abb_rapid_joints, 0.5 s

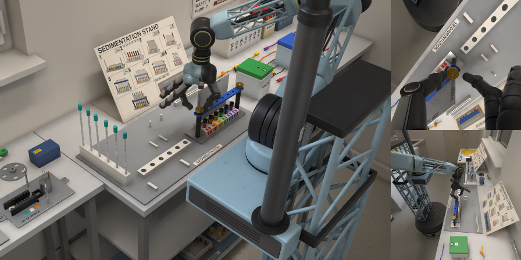R joints 84 63 79 130 -75 65 1, 494 -200 937, -1 0 -100, 77 64 0, 34, tips 0 -32 176, 30 122 160, 0 26 178, -30 125 157. Torso joints 543. Camera -420 968 1952, 49 -63 -60, -76 -65 6
MoveAbsJ [84.0,63.4,78.8,130.5,-74.9,65.3,0.6], vmax, fine, tool0;
g_MoveTo 34.2;
Set_thumb [0.0,-31.7,175.9];
Set_index [30.3,121.6,159.7];
Set_middle [0.0,25.8,177.6];
Set_ring [-30.3,124.7,156.9];
Set_torso [542.8];

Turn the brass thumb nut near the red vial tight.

MoveAbsJ [85.7,62.9,79.9,134.2,-75.6,64.3,2.5], vmax, fine, tool0;
g_MoveTo 30.8;
Set_thumb [0.0,-26.5,175.4];
Set_index [30.3,125.3,156.2];
Set_middle [0.0,26.4,177.6];
